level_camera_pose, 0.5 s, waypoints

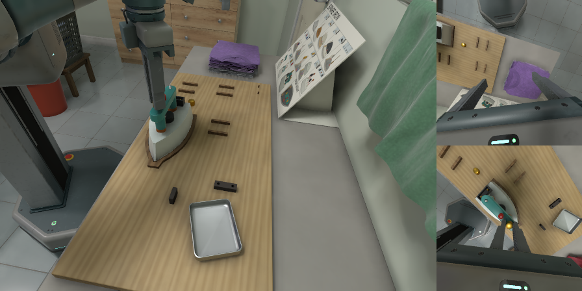R -116 290 449, 0 100 0, 49 0 -87, 20. L 16 185 908, 0 100 0, -28 0 96, 128. Base. Camera 448, 4 68 73, 100 -6 0
R471573362500600500549500413020 L504546477500600500472500596128 B500500500

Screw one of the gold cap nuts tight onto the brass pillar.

R471573362500600500432500427000
